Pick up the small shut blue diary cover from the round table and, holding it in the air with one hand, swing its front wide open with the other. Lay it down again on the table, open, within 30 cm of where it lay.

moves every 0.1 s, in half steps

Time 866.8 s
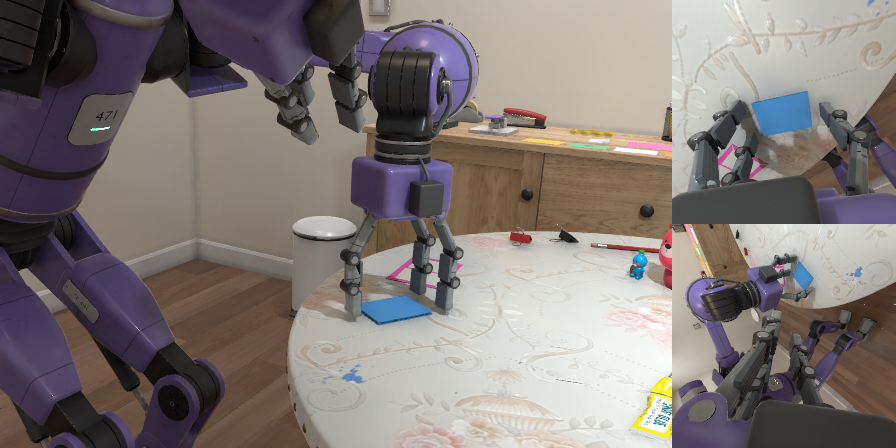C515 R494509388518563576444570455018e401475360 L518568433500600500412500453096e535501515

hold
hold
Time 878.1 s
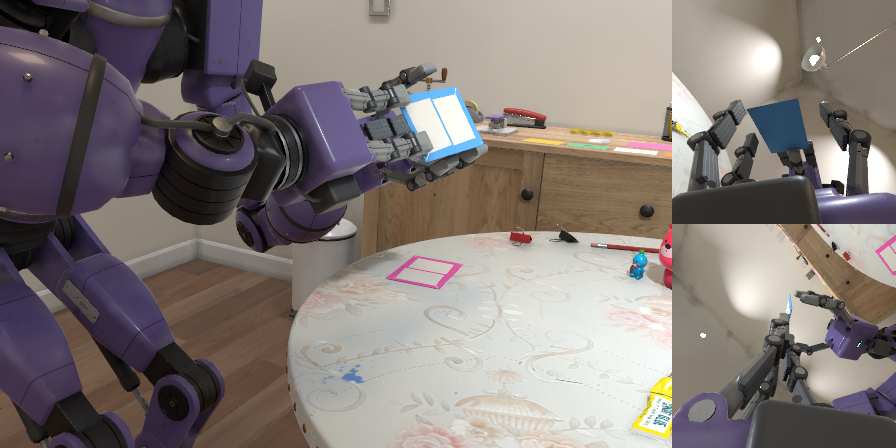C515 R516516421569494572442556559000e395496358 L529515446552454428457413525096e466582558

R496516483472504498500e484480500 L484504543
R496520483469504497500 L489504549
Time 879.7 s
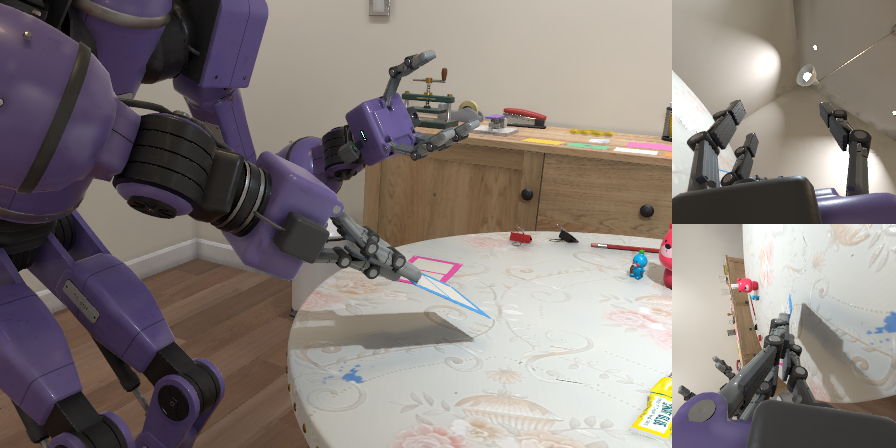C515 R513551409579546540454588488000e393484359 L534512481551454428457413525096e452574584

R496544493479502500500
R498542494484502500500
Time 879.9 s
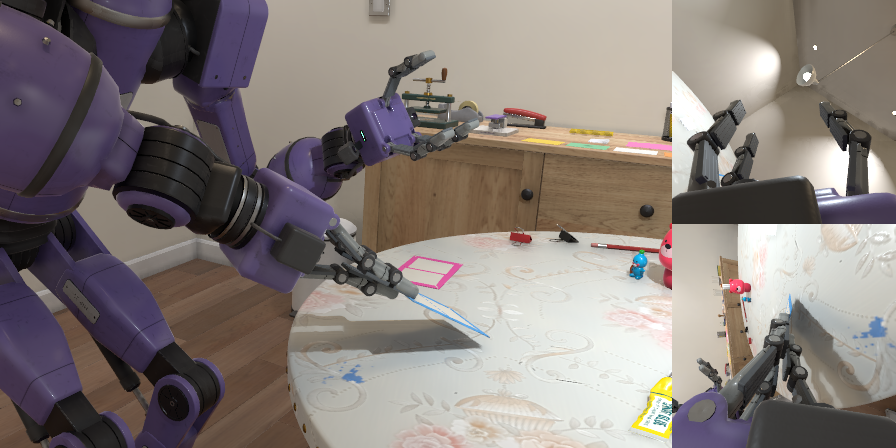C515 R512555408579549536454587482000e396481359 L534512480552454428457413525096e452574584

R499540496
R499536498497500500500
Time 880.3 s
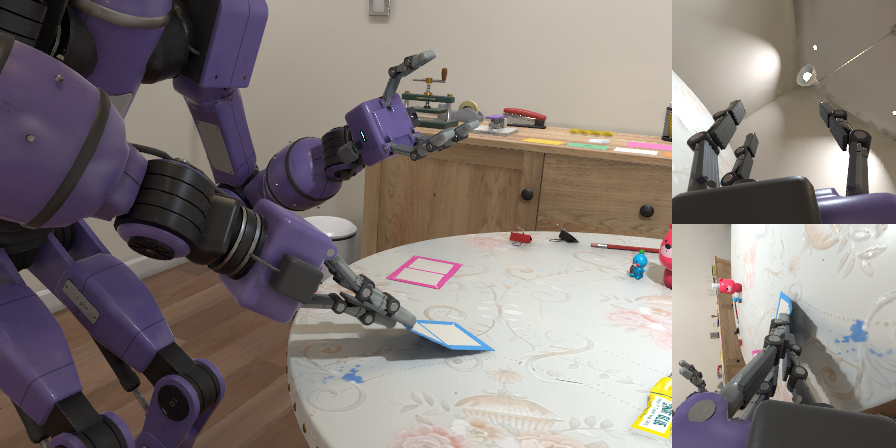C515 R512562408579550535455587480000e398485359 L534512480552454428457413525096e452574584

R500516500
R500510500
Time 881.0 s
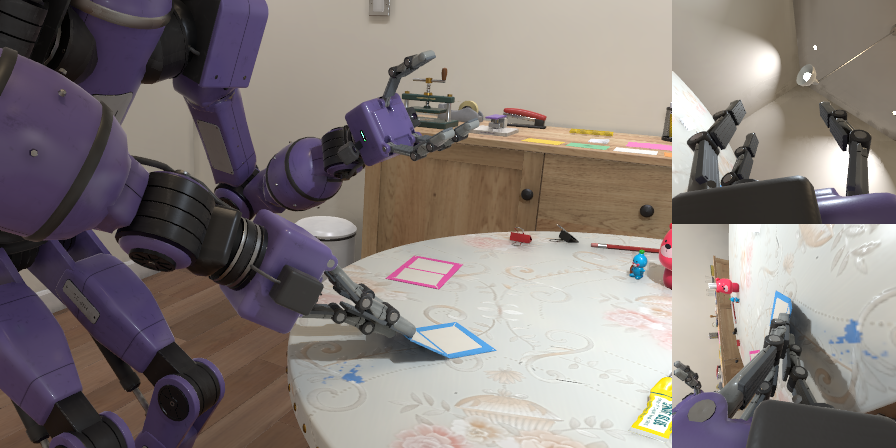C515 R512564408579550535455587480000e399487358 L534512480551454428457413525096e452574584

R500500500500500500507
hold
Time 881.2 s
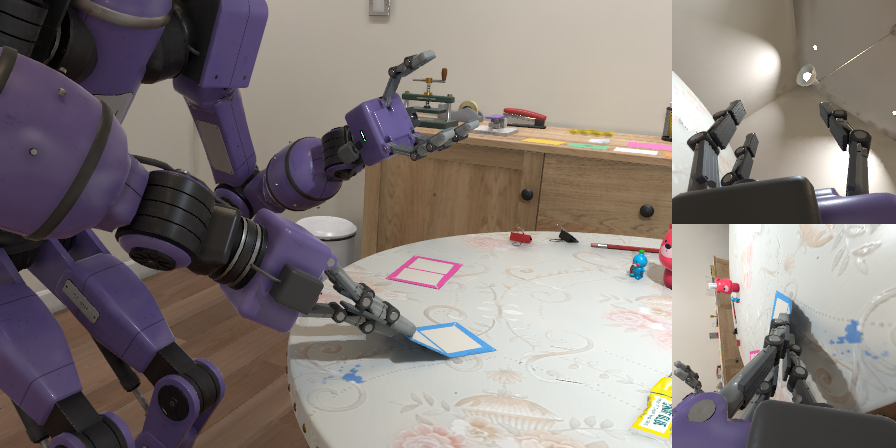C515 R512564408579550535455587480000e399487358 L534512480551454428457413525096e452574584

hold
hold
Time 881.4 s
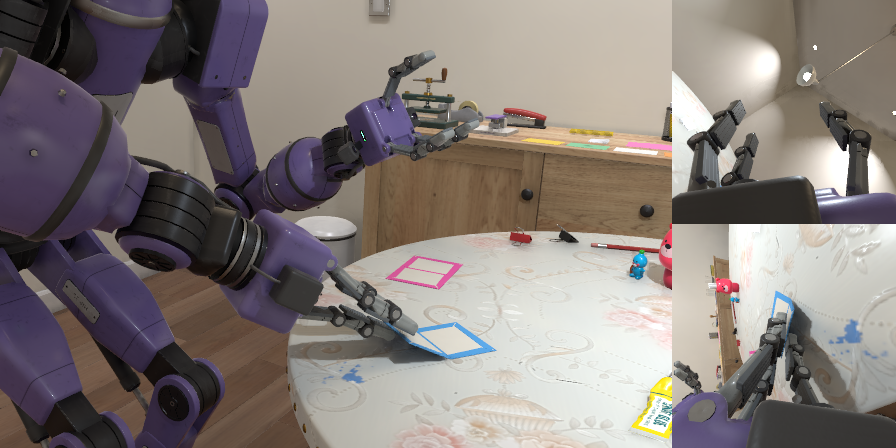C515 R512564408579550535455587480007e399487358 L534512480551454428457413525096e452574584

hold
hold
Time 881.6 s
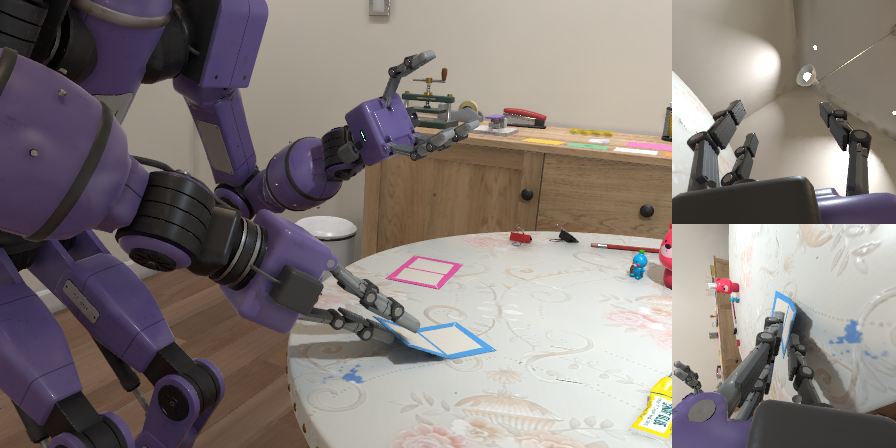C515 R512564408579550535455587480013e399487358 L534512480551454428457413525096e452574584

hold
Re497502500
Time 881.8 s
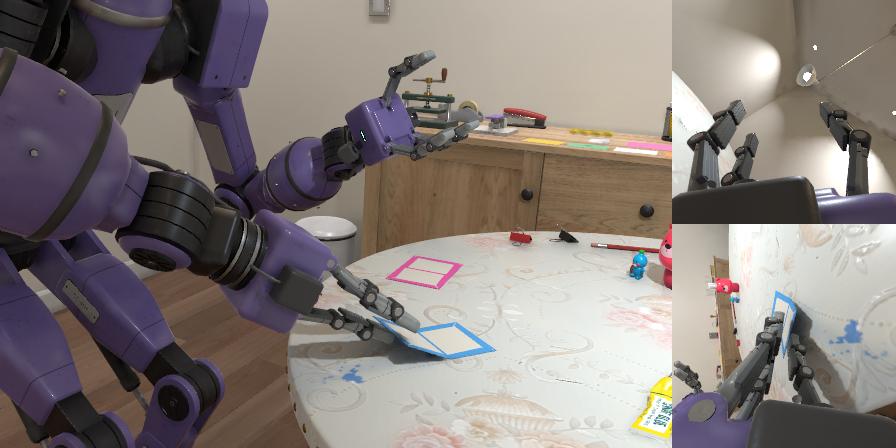C515 R512564408579550535455587480013e399487358 L534512480551454428457413525096e452574584

R496500498
R492500496
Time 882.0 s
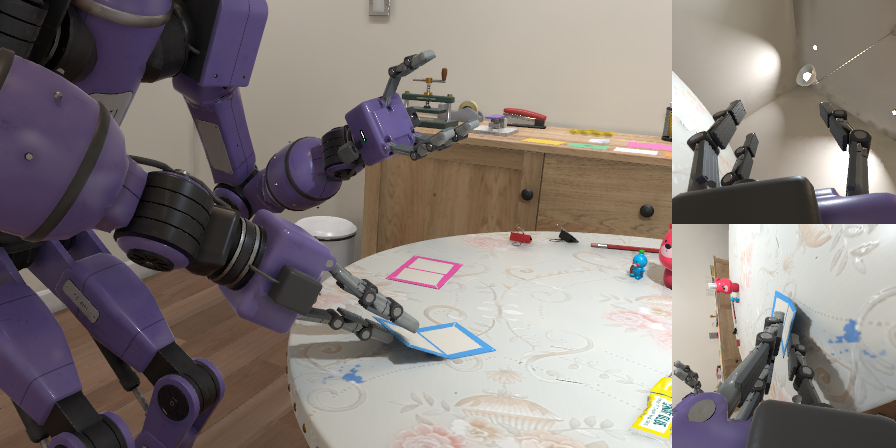C515 R512564408579550535454587480013e398487358 L534512480551454428457413525096e452574584

R485500494
R481498493
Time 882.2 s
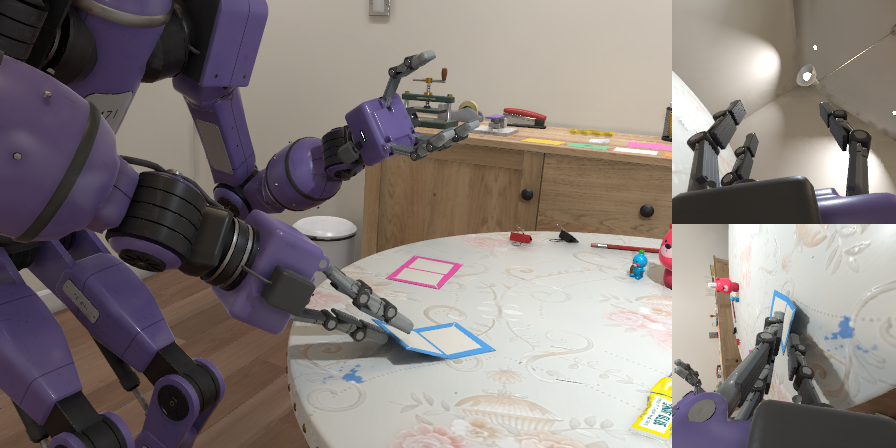C515 R510564407579550535454587480013e396487358 L534512480551454428457413525096e452574584

R475496489
R470492486
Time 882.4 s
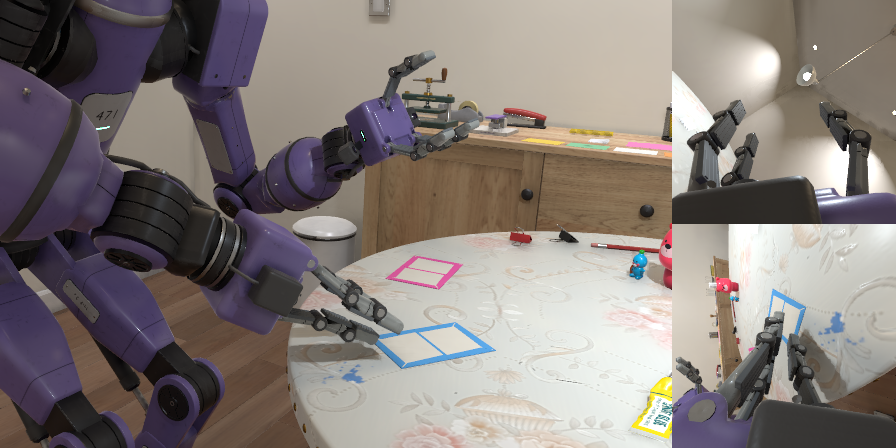C515 R508564406579550535454587480013e393487358 L534512480551454428457413525096e452574584

R462476485
R455454481
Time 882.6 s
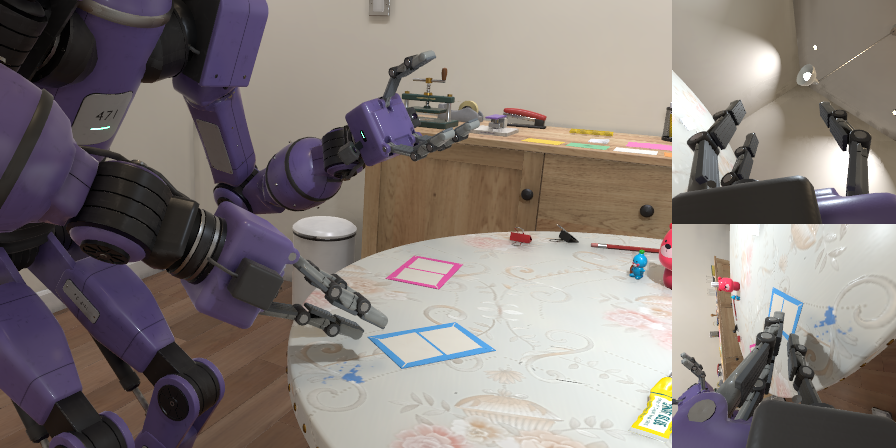C515 R503560404579550535454587480013e387487359 L534512480551454428457413525096e452574584

R452434480
R456422482
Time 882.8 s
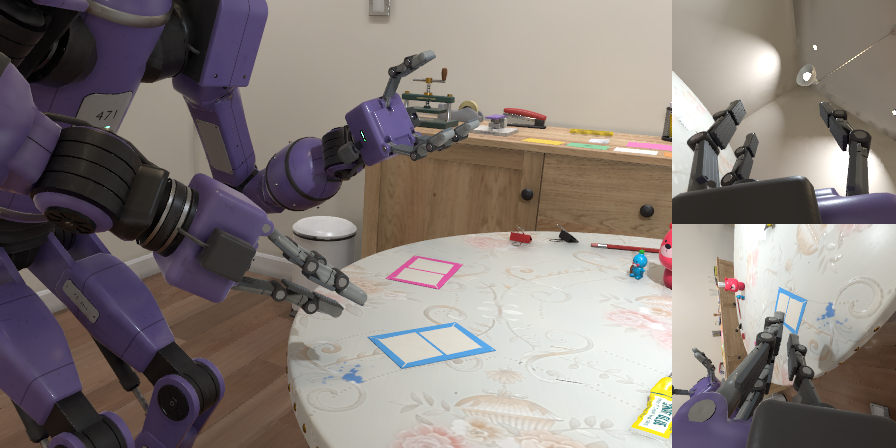C515 R497553401579550535454587480013e378483361 L534512480551454428457413525096e452574584

R500500500500500500500
hold
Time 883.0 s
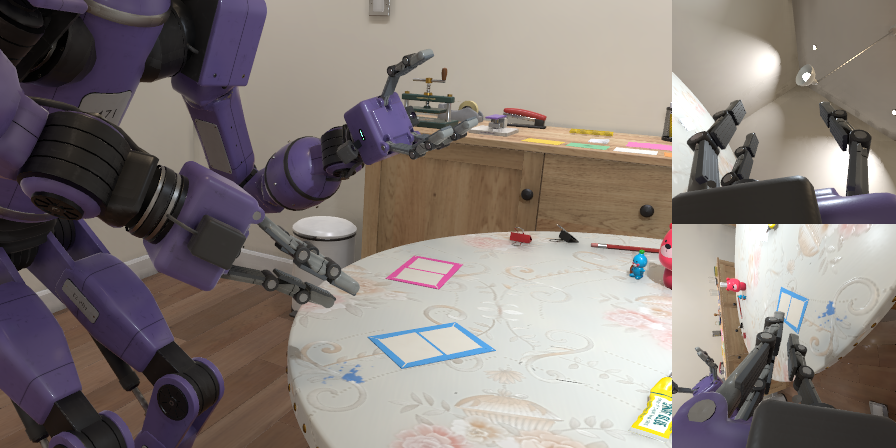C515 R496552401579550534454587480013e376481362 L534512481551453428457414525096e452574584

hold
R499500498
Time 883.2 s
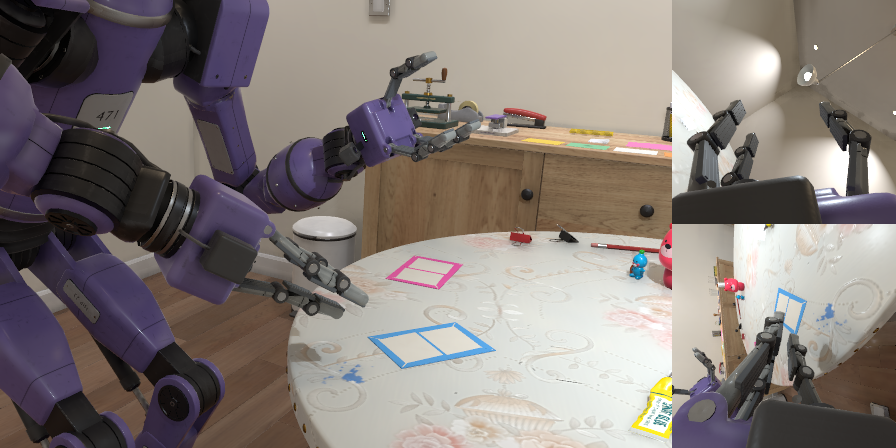C515 R499555401579550535454587480013e378483361 L535513480552454428457413525096e452574584

R497498503
R502500499500500500527
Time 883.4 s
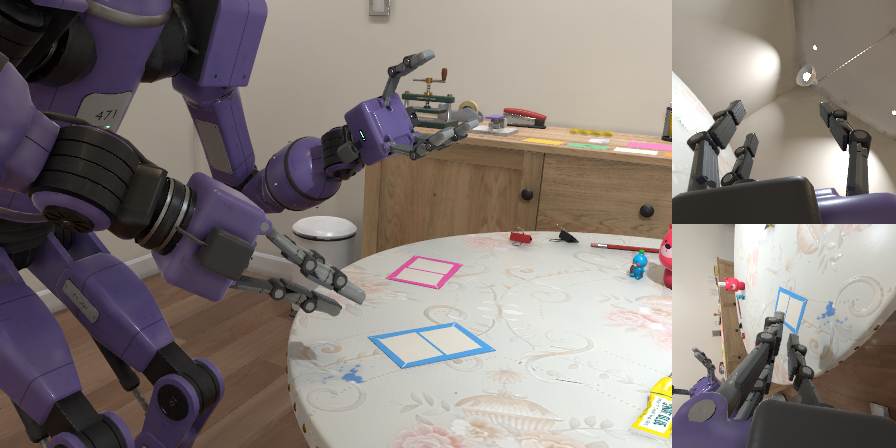C515 R498555402580550535454587480013e378483361 L534512481551454428457413525096e452574584

R500494497507504502500
R493482498516510507500
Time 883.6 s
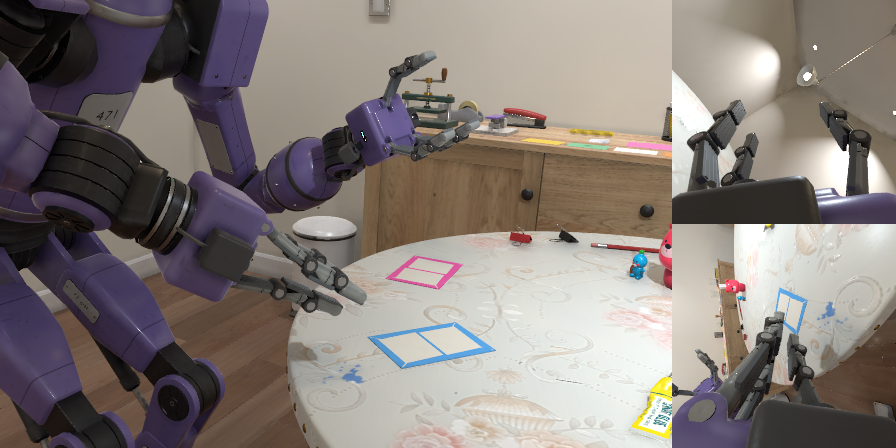C515 R498554401580550535453587484014e378482361 L534512480551454428457413525096e452574584

R485464494525516511500
R479448491526516512500
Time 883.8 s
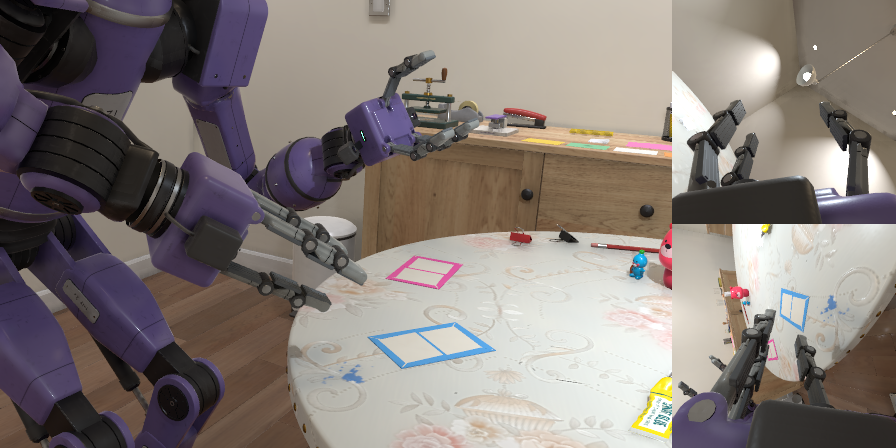C515 R497550401580550534449586493035e376480362 L534512480551454428457413525096e452574584

R478448492522512510500
R484456493515510506500
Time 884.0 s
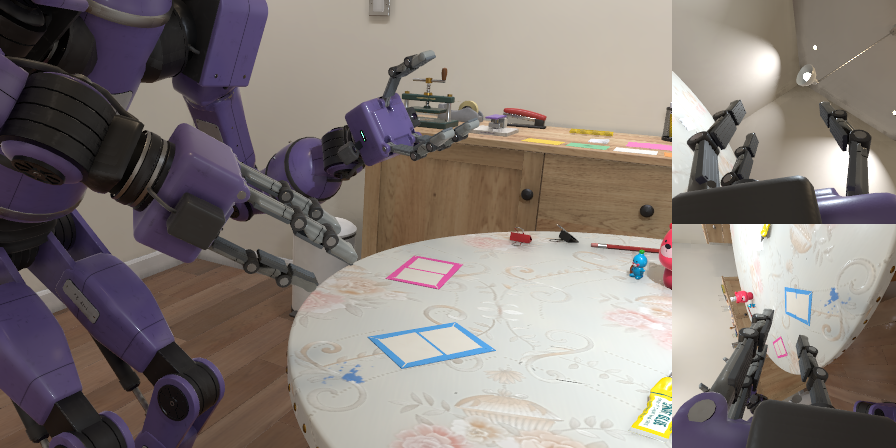C515 R494544400579550535445584504040e372475364 L534512480551454428457413525096e452574584

R492474496510506502500
hold
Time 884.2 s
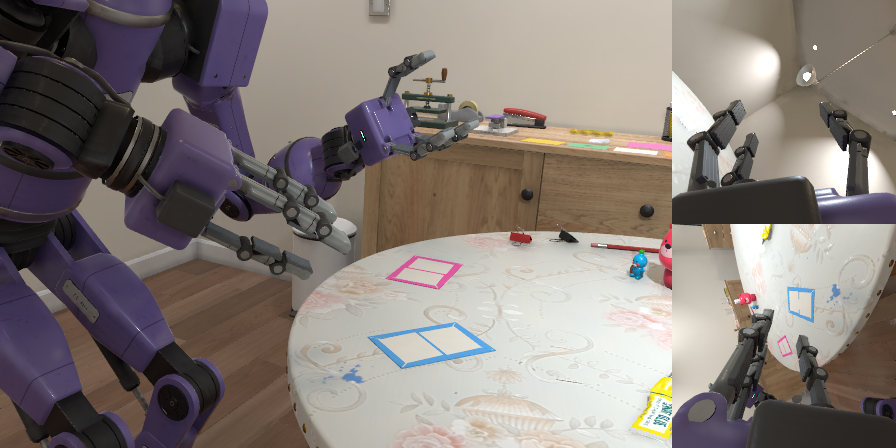C515 R493542399580550534445583508040e369473365 L534512481551454428457413525096e452574584

R501498502
hold
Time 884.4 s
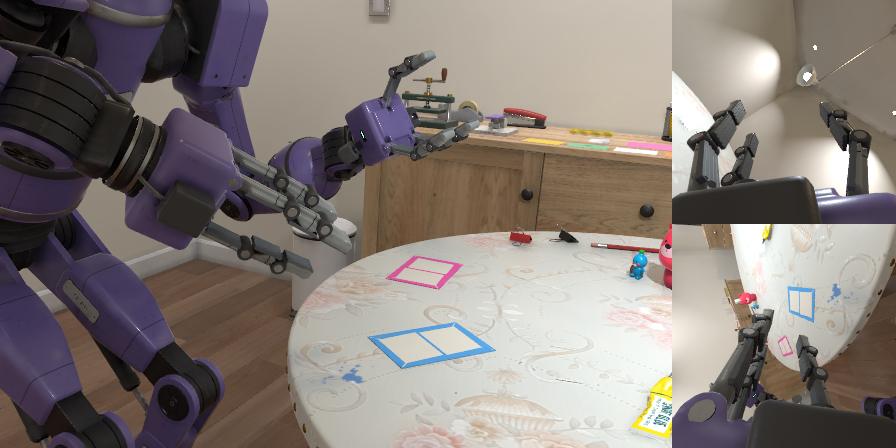C515 R493541399580550535445583508040e369473365 L534512480551454428457413525096e452574584

R500500500
hold
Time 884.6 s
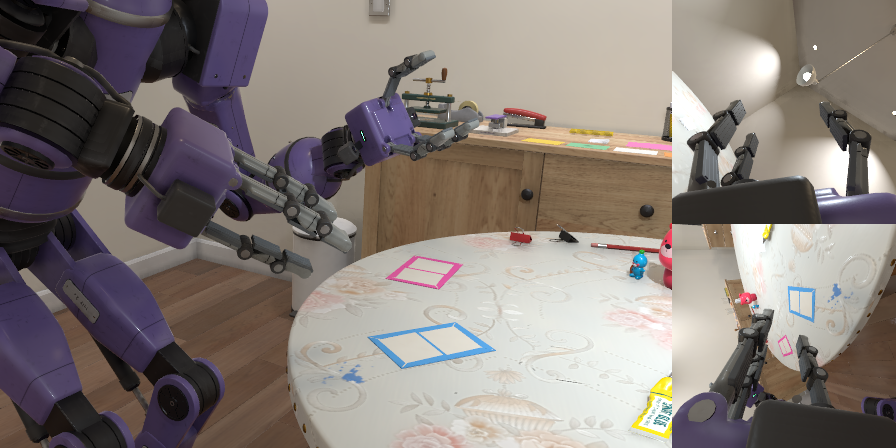C515 R493541399580550535445583508040e369473365 L534512480551454428457413525096e452574584

hold
hold
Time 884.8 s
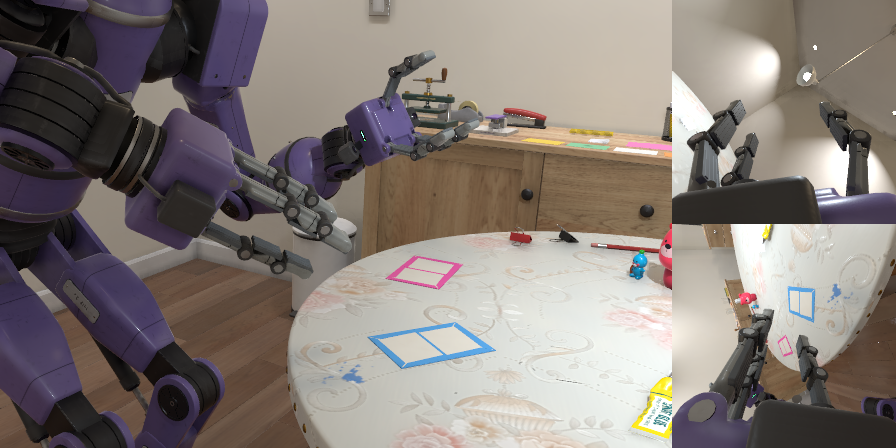C515 R493541399580550535445583508040e369473365 L534512480551454428457413525096e452574584

hold
hold
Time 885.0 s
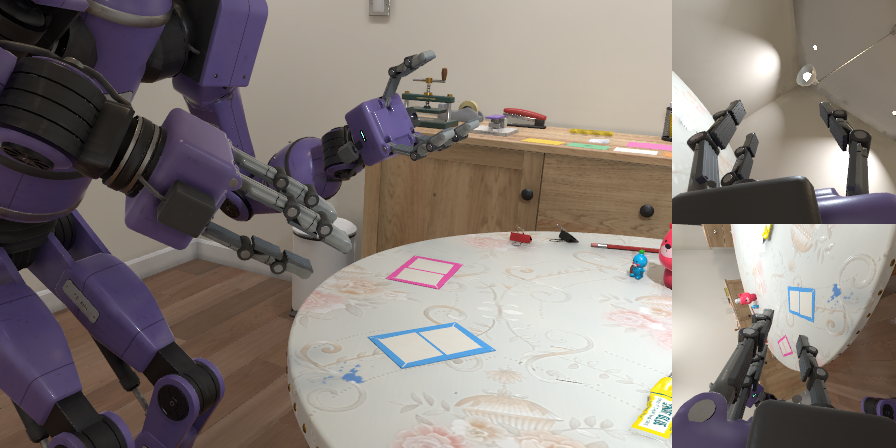C515 R493541399580550535445583508040e369473365 L534512480551454428457413525096e452574584

hold
hold
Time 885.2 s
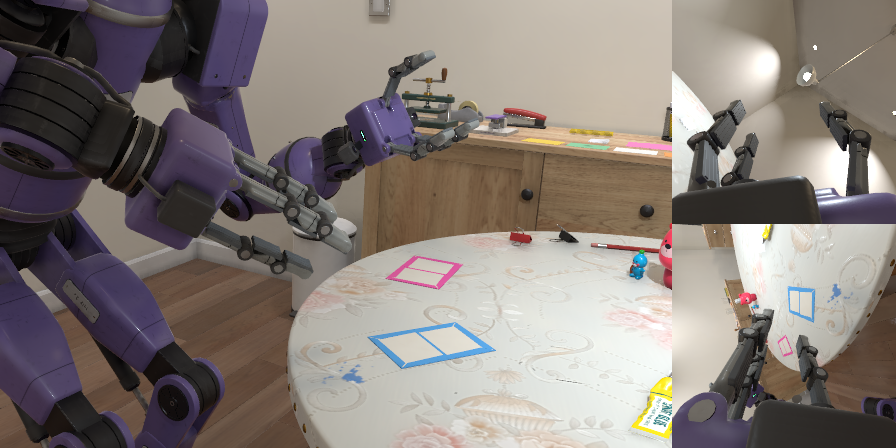C515 R493541399580550535445583508040e369473365 L534512480551454428457413525096e452574584

hold
hold
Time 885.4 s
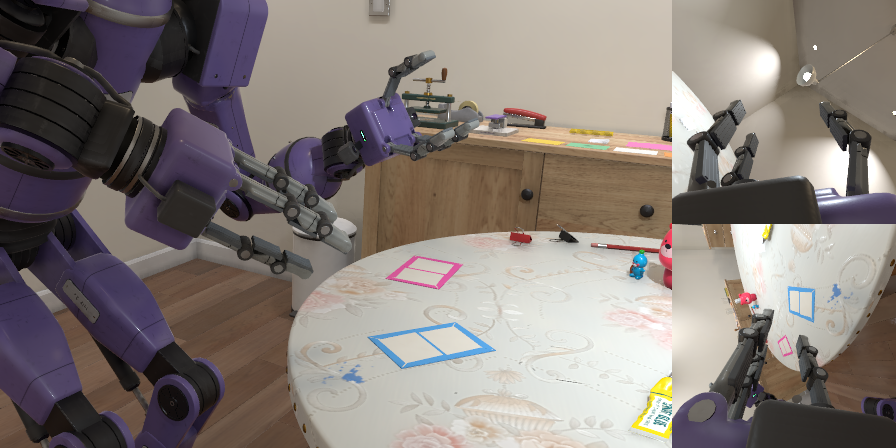C515 R493541399580550535445583508040e369473365 L534512480551454428457413525096e452574584

done
